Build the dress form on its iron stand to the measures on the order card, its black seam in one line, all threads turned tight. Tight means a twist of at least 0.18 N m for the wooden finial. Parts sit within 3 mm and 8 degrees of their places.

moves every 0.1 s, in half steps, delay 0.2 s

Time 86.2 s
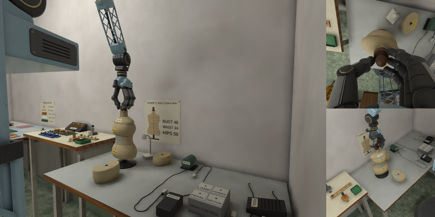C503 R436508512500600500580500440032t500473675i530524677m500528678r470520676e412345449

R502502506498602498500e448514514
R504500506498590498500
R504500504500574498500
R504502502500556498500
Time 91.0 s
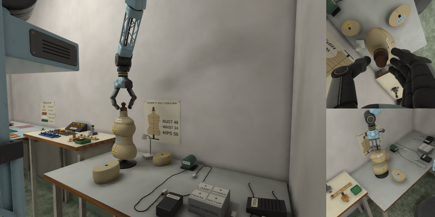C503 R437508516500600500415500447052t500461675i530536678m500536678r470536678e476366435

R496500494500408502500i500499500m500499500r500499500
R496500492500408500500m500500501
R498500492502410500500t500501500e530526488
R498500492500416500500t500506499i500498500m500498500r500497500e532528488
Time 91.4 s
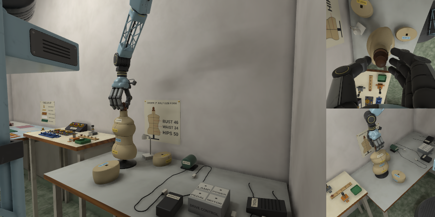C503 R436508515500600500461500408049t500462676i530535678m500534678r470535678e482371434

R502500494500422502500t500510498i500495499m500495499r500495499
R502500496500436502500t500501500i500500501m500499499r500499500
R500500496500452500500i500501501m500501500
R500500496500470500500
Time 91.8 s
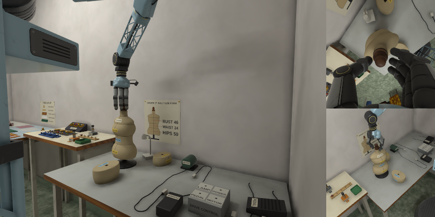C503 R436508513500600500529500404040t500468675i530532677m500532678r470532677e489377431

hold
R500500500500498500500
hold
Ri500499499
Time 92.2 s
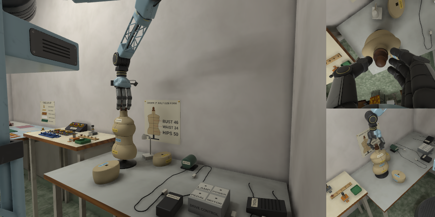C503 R436508512500600500546500411045t500465675i530534678m500533678r470533678e490378430

Rt500503500i500496499m500497500r500497500
Rt500507500i500492500m500493500r500493500
Rt500510500i500490500m500490500r500490500
Rt500503500i500498500m500498500r500498500
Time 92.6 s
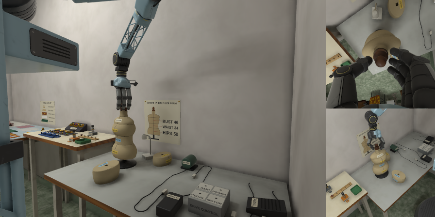C503 R436508512500600500546500411042t500466675i530531678m500532678r470532678e490378431

hold
Rt500505498i500501499m500498499r500501499
Rt500509497i500498499m500496499r500498499
Rr500497499
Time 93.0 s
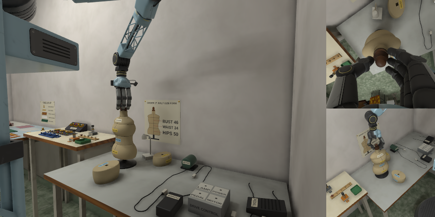C503 R436508513500600500546500411036t500470676i530527678m500529678r470527678e490378431

R500500500500510500500t500510497i500496499m500493498r500496499
R500500500500524500500
R500500502500544500500i500497500r500497500e490490504
R500500504500562498500t500509497m500492498
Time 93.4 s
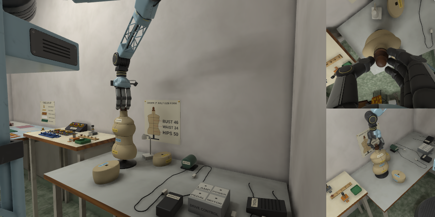C503 R436508513500600500541500409033t500472675i530524677m500528678r470524676e490378431

R502500504500576498500
R502500504500584500500t500510498r500499500e476476508
R502500504500590500500
R504500504498592500500
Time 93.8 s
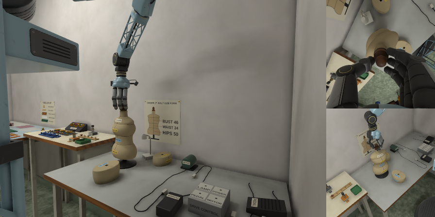C503 R436508514500600500487500401032t500472675i530524677m500528678r470522677e485373433

R504500504498594500500t500510497i500498499e468474510
R506502502498594500500i500497499
R506500500500594498500
R506500500500594498500e466472510
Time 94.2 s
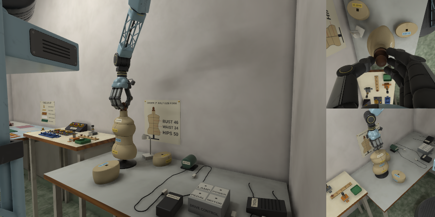C503 R437508516500600500434500425032t500472675i530523677m500528678r470521677e480368434

R506502500498594500500
R508502498498596500500
R508502498500598500500
R506500494500598500500
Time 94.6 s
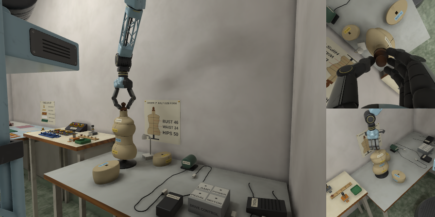C503 R438508516500600500401500485032t500473675i530523677m500528678r470521677e472363437

R506500494498598500500
R506502494498600500500e458478510
R504502492500600498500
R502502492500598498500
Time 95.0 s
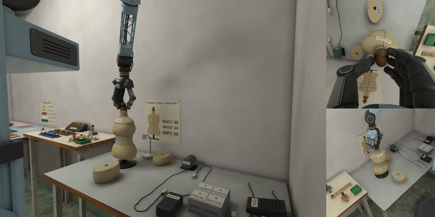C503 R440508516500600500416500554032t500473675i530523677m500528678r470521677e463357439

R500502492500598500500
R500502492500598500500e456482508
R498500492500598500500e456484508
R498502492498598500500e452484510
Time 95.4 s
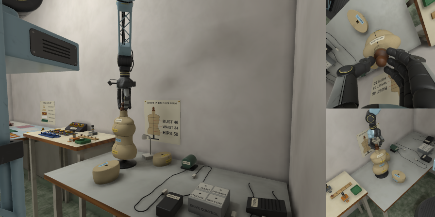C503 R441508514500600500481500598032t500473675i530524677m500528678r470521677e451350441

R498502492500598498500e448484512
R496502494500598498500e446486512
R496502494500598498500
R496502496500598500500
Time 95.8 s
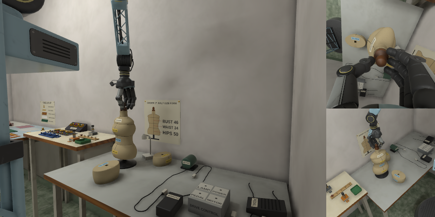C503 R441508512500600500543500590032t500473675i530524677m500528678r470521677e444348442

R494502498500598500500
R494502498500600498500
R494502500500600498500
R494502500500598498500e448498512
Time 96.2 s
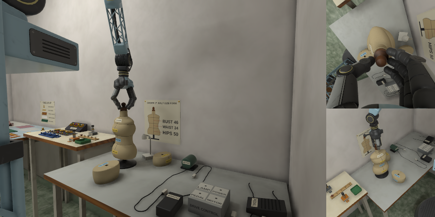C503 R439508511499600500592501540032t500473675i530523677m500528678r470521677e432345444

R496502502500598498500
R498502502498598498500
R496502504498598498500
R498502504500600498500
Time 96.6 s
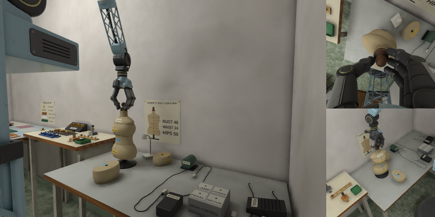C503 R437508511500600500595500469032t500473675i530523677m500528678r470521677e421345447

R500502504500600498500
R502502504500598498500e450512512
R502502506500596498500
R504502504500588498500
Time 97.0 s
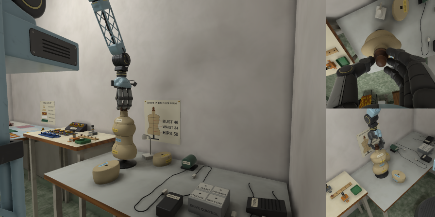C503 R436508513499600500550500414032t500473675i530523677m500528678r470521677e409346450

R504502504498578498500
R504502502498560498500
R504502500500542500500
R504502498500522500500
